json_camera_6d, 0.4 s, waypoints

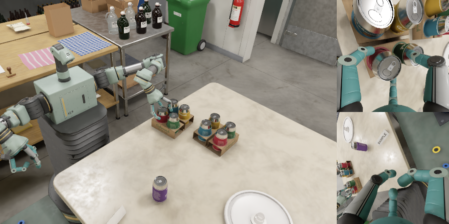R -514 209 1071, 57 73 38, -78 34 53, 10, tips 0 1 147, 17 10 108, -16 10 108. L -22 -1 1565, 50 76 42, 83 -27 -49, 82, tips 0 42 146, 47 -26 147, -45 -25 146. Base. Camera 2012, 5 -78 -63
{"right": {"position": [-0.514, 0.209, 1.071], "rotation": [-0.261, 0.597, -0.758, -0.777, 0.336, 0.533], "gripper": 0.010, "thumb": [0.000, 0.001, 0.147], "index": [0.017, 0.010, 0.108], "middle": [-0.016, 0.010, 0.108]}, "left": {"position": [-0.022, -0.001, 1.565], "rotation": [0.257, -0.590, 0.766, 0.828, -0.274, -0.489], "gripper": 0.082, "thumb": [0.000, 0.042, 0.146], "index": [0.047, -0.026, 0.147], "middle": [-0.045, -0.025, 0.146]}, "base": [0.000, 0.000, 0.000]}

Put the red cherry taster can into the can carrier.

{"right": {"position": [-0.514, 0.210, 1.071], "rotation": [-0.256, 0.601, -0.757, -0.774, 0.341, 0.534], "gripper": 0.010, "thumb": [0.000, 0.001, 0.146], "index": [0.017, 0.010, 0.108], "middle": [-0.016, 0.010, 0.108]}, "left": {"position": [-0.028, -0.009, 1.562], "rotation": [0.257, -0.592, 0.764, 0.830, -0.271, -0.488], "gripper": 0.083, "thumb": [0.000, 0.050, 0.147], "index": [0.043, -0.025, 0.146], "middle": [-0.043, -0.025, 0.147]}, "base": [0.000, 0.000, 0.000]}
